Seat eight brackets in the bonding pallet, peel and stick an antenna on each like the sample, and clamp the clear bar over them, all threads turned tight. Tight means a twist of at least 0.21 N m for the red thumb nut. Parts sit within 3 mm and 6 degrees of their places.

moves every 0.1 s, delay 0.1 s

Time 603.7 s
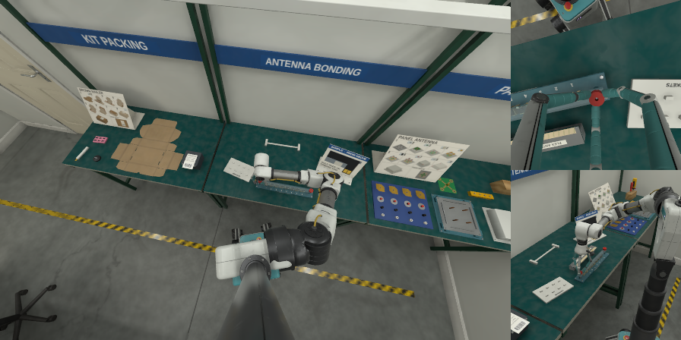C566 R510774352500600499451500587020t500485698i516508699m486508698e595701320

R497498499500531500500
hold
hold
hold
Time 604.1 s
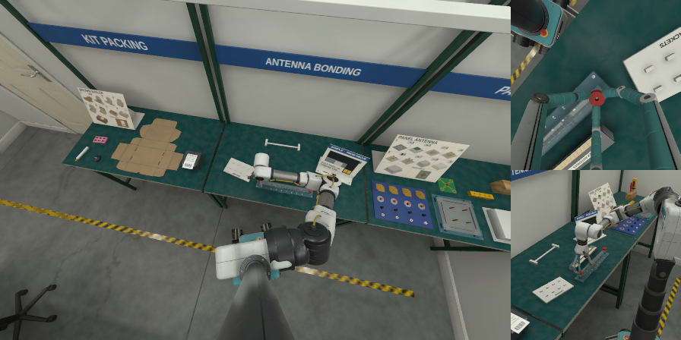C566 R510774352500600499495501600020t500485698i516508699m486509698e594705318

R497497500501500500500
Ri464483483
hold
R497497500500503500500
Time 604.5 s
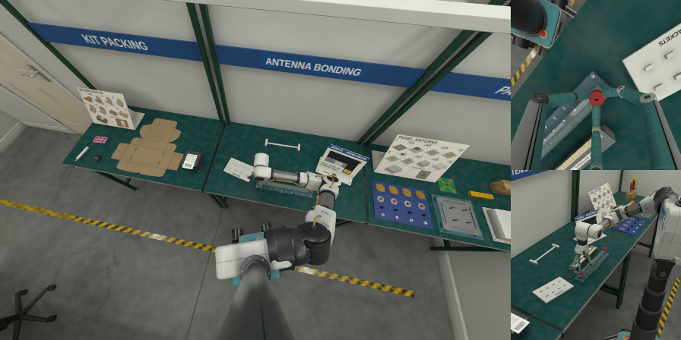C566 R510774352500600500496500600020t500485698i516508699m487509698e594705318

R497497500500522500500
R497497500500541500500
R497498500500540500500e498509494
Ri463484483m530482485
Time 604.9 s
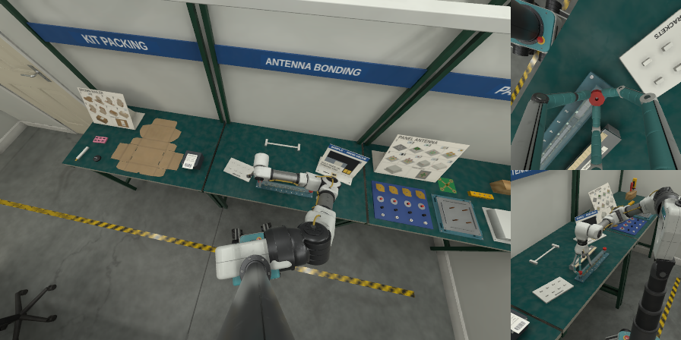C566 R510774352500600499513501599020t500485698i516508699m487509698e593706317

R497497500501512500500
hold
Rt501524491i462486483m529480485
hold
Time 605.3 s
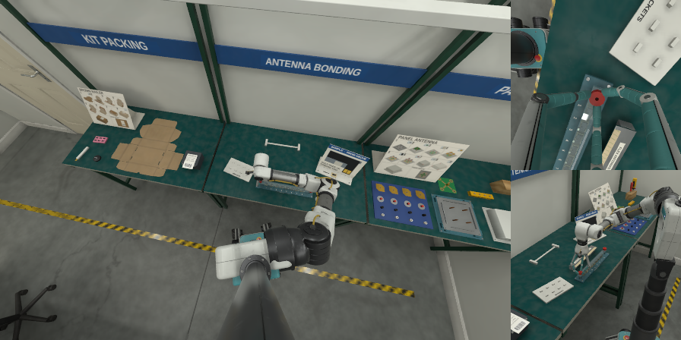C566 R510774352500600499536500593020t500485698i517507699m487510698e593708316

R497497501500503500500
R497497501500522500500
R498497500500541500500
R498497500501540500500t501524491i463487484m528480486
